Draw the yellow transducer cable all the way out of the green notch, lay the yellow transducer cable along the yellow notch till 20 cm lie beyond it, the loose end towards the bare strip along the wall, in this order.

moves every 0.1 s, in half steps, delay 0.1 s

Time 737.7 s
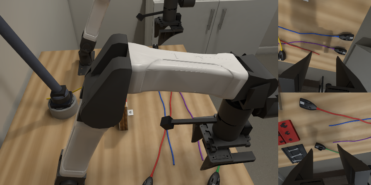C544 R539623315498600501489499599075 L522625462499600499488501599075

hold
R489496509502502498500 L503500490498500496500
R472490522505504492500 L510498477497498492500
R445484538509506491500 L517496463495498486500
R418474554513508489500 L522494449493498481497
R399466571515508487500 L528492438494500477500
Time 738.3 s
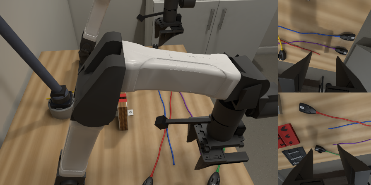C544 R534623317498600501490498599075 L523625460500600498489502599072

R386468582519508487496 L533492432494500476500
R378474588519510491500 L537496432494498476500
R372480589521512493500 L539502435496498476500
R370482589520514495500 L540508439498496478500
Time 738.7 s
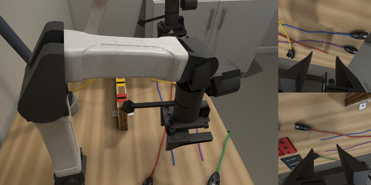C544 R516619327503600508490492599071 L527626451508600496491504599072

R366480589520514495500 L542512443500496478497
R368480587518516495500 L544520445501496480500
R374482583517518493497 L544530445
R380484586515520493500 L542536445503496484500
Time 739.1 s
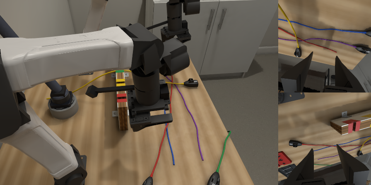C544 R496616339506599516489485598070 L532628442516599496492506599069

R385488594514524495500 L540538441501496486500
R402492609511526493500 L540540441501496486500
R425498629507530490496 L540538439501496486496
R448506645501534486500 L542534439499496484500
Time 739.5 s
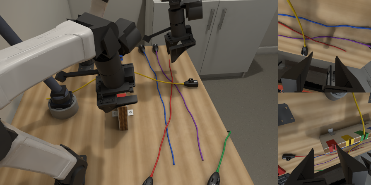C544 R476613353509597523488478597064 L537630433524597496493506600066

R465510658499538482500 L542530439499496482500
R469512664500536476500 L546524437497496482500
R461516654496534474497 L553518435497496480500
R447528635494532472500 L555516436498496478500
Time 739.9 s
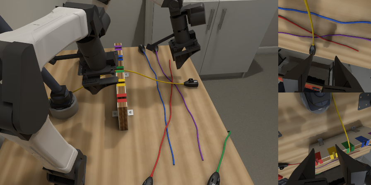C544 R466616373516597518494483598061 L542632424532595494494508599065

R434540618492528469500 L555516436498496478497
R428548591492524469500 L554512438498496478500
R427548565492520469500 L550510443497496480500
R443540544494518474500 L545510453497496482500
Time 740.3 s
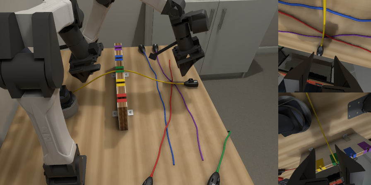C544 R454622391528595513499487599061 L546634415539592493495509599062

R460530529496516476500 L539508463
R479518519 L532506474499496488500
L527504484
hold
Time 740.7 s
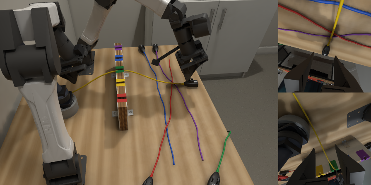C544 R446627396537593509502490599061 L549635411543590493495510599062

hold
R508502503500504494491 L516506495
R520512497498500494500 L522516506504500500500
R535528490496498494489 L531528516510504505503
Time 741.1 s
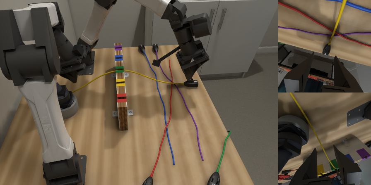C544 R446627396539592508504489599052 L550635410545589493495510599062

R547546483492498493500 L547544521514506507500
R556558478488498493494 L555560522516506507500
R551556487492498493500 L548574523
R538550499 L537580519512504505497
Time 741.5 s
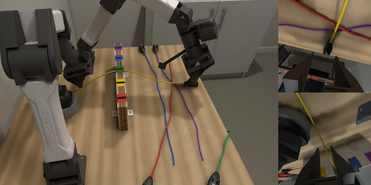C544 R452634392541591502505495600035 L557639411544589495496507600065

R526544506 L523574514
R520538507502496496500 L520558507
L520538505
R513516509502498496497
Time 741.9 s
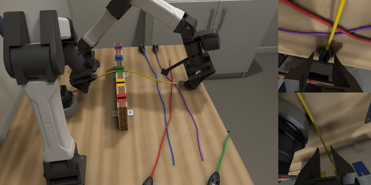C544 R455639392541591502504496600035 L559648413541591498497504600062

hold
R510512503498498498468 L516528505502502496460
hold
hold
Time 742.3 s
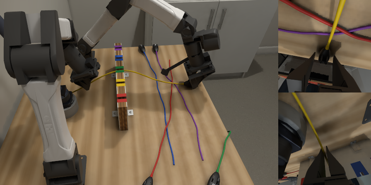C544 R455639393541591504503494600003 L560648413542591498497504600044

L506528504502500500500
L504528506
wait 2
R514476499502500502500 L503480516500490498490
R520440501503500508500 L500440528498482494500
R530408500505500514500 L489428549498470494500
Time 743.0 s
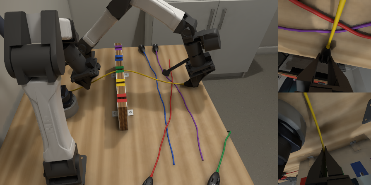C544 R456639393541591504503494600003 L561648413543590497498504600030

R538380501507498521500 L477428569500460496500
R554370498510494525500 L474432580498450496500
R569380485510488531500 L474452586498446496500
R584404470508482535500 L470476588500442500500
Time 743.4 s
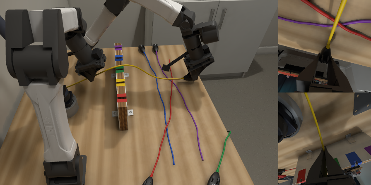C544 R461628395535594506505491600003 L559642420544590503484505599029

R595426460507476537500 L464492590502440502500
R599446459505470540500 L462494586502440502500
R591458458505462540500 L462488584500440500500
R570462445507452537500 L462482580500440498500
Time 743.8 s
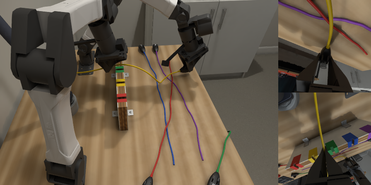C544 R478617391520597510505489599003 L555642432541590514460504591029

R541470429506442530500 L463480578500440494500
R505492422504438524500 L461480573500440494500
R473506426505442516500 L459486571500442494500
R440518440505456508500 L471490564499448490500
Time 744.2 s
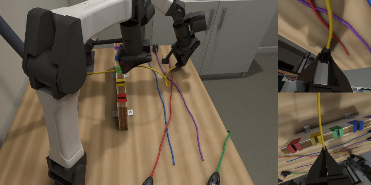C544 R490613383505599515490486598003 L550642443535590525437503578029

R423522459504474502500 L484500555499454488500
R429518483 L489526545501464492500
R442516500508494497500 L494546532500474496500
R467510508 L498544522
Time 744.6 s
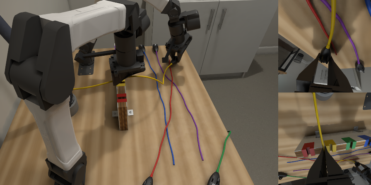C544 R481617374498599513474487596003 L545644452529590532422503562029

L501534512500490498500
hold
hold
hold
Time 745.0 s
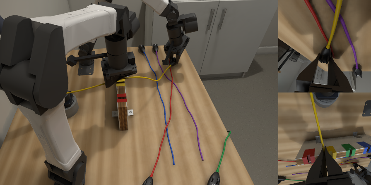C544 R476618374498599514473486595003 L545648454528590533418504558029

hold
R483516509502506504500
R469536514497512510500
R473554516495516510500
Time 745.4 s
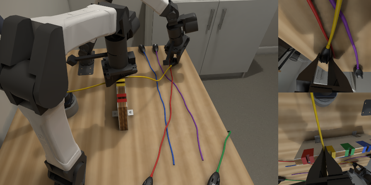C544 R476619374498599515474485595003 L545648454529590533418505557029

R483560519496520506500
R500548534500522500500
R507532547504522496500
R508518557
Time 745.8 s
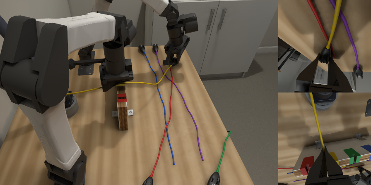C544 R473625375495599511481488597003 L545648454529590533418505557029

R506516557506510496500
R503514550506496500500 L499512508
R499512538506482502500 L499510508
R500512522506468504500 L501508508502500500500
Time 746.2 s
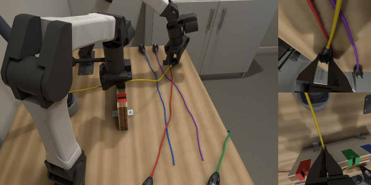C544 R472626379496599511486488598003 L545648454529590533418505557029

R502504502504456504500 L503506508502502500500
R505498492506446506500 L505506508502504500500
R505498486506440506500 L507506509500506502500
R503498480506436506500 L509506509
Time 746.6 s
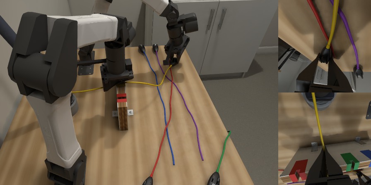C544 R473628379494599509472489596003 L545648454529590533418505557029

R506500474506434506500 L512508507
R506502468504434506500 L514508503498504500500
R507502462502432506500 L516508501496504500500
R510502465502432504500
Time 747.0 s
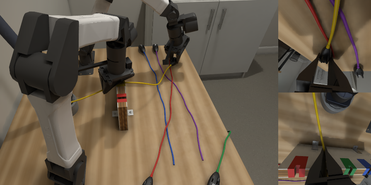C544 R473628375489599509448487584003 L545648455528590533419504559029

R512500471502432502500 L518508501
R510500475502432502500 L518510501
R508500478502432502500 L516510501496502498500
R510500479500432502500 L516510501
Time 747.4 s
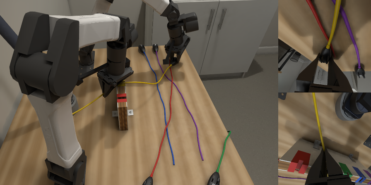C544 R474627371486599507426485566003 L546648455528590532419504559029

R511502479498434502500
R509502483496446502500
hold
hold
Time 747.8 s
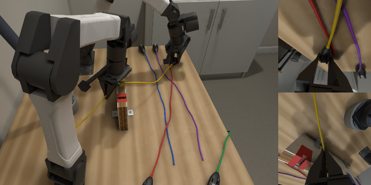C544 R475627369485599504412484546003 L546648455529590532420505559029

hold
hold
hold
R500502500
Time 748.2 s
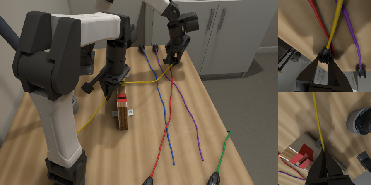C544 R476627367484599502408484536003 L546648455529590531420505559029

R500502500498496500515 L512512501498502500515
hold
hold
hold
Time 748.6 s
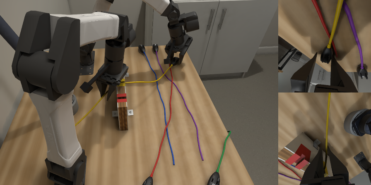C544 R474627368482598502408483534018 L547648455530590531420506559044

R506506498496500496530 L504506500498500502518
R493506512498506496500 L500480496498500498500
R501506512497516490510 L488456493500498496500
R508486505497522488500 L484440493
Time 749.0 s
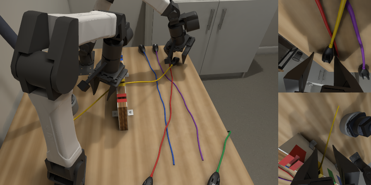C544 R471626369479598504408479533047 L548648455531590530420507560062

R510458497499524488503 L482424493502496494500
R513426491501526490500 L481410491502498494500
R515402485503528492500 L473408486502502496500
R512402471506536496500 L459410481500516500500
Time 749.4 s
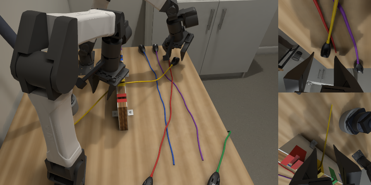C544 R471624370481598504411482541052 L545642454531590531420508559062

R509416457508542499503 L443416480498526504500
R506438448510546503500 L437424484498532506500
R505452456512546503500 L439438486498534506500
R502466466512540505500 L445460488499530508500
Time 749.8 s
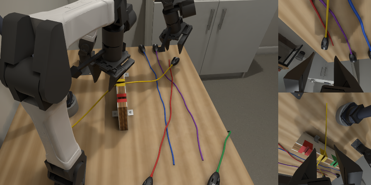C544 R474611367486598513418481554055 L541630452534590528424509565062

R500478474510532507500 L451478491499524508500
R495486484506522506500 L463490491
L472496492500512506500
hold
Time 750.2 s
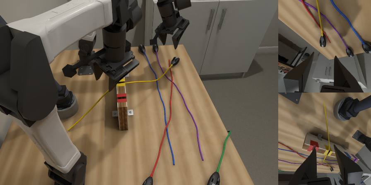C544 R476607363489597521428477566055 L536625451536590524431508572062

hold
hold
hold
hold
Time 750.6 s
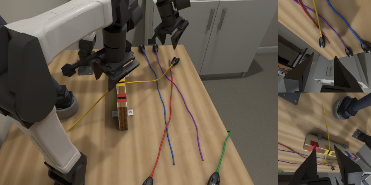C544 R476607363488597521430477567055 L535625451536590524433507574062

hold
hold
hold
hold
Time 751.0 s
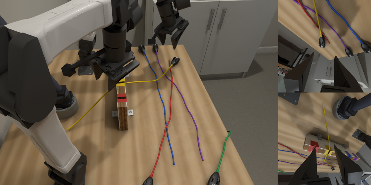C544 R476607363488597521430477567055 L535625451536590524433507574062

hold
hold
hold
hold
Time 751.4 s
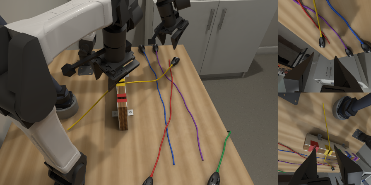C544 R476607363488597521430477567055 L535625451536590524433507574062

done
